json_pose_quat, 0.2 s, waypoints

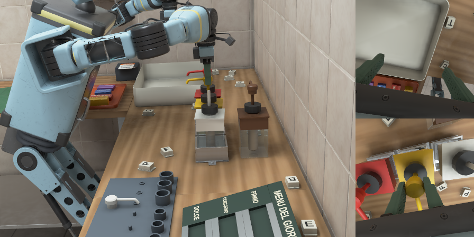R 520 -122 231, 1 0 -100, 0 -100 0, 32. L 381 404 291, 0 0 -100, -2 -100 0, 110. Base. Camera 481 -1792 684, -4 94 -33, 100 2 -6
{"right": {"position": [0.520, -0.122, 0.231], "rotation": [0.001, 1.000, 0.000, 0.006], "gripper": 0.032}, "left": {"position": [0.381, 0.404, 0.291], "rotation": [0.001, 1.000, -0.008, -0.001], "gripper": 0.110}, "base": [0.000, 0.000, 0.000]}

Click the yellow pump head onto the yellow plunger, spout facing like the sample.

{"right": {"position": [0.520, -0.123, 0.226], "rotation": [0.003, 1.000, 0.000, 0.001], "gripper": 0.000}, "left": {"position": [0.383, 0.404, 0.291]}}
